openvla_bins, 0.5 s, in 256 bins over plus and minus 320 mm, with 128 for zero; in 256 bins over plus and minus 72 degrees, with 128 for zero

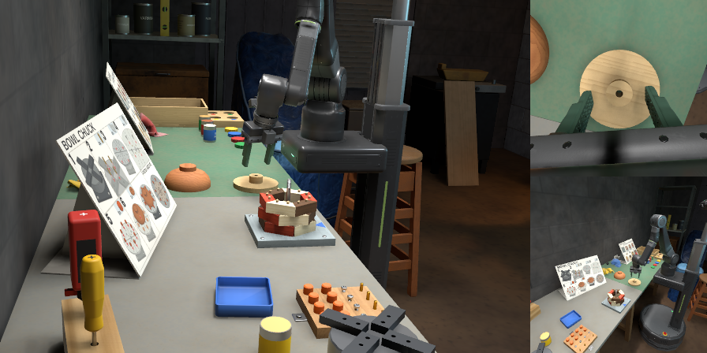R -25 -46 1742, -19 85 48, 85 -10 51, 64. Base. Camera 527, 5 -96 -28

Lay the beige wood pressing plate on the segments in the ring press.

127 145 132 128 128 128 148 128 128 128
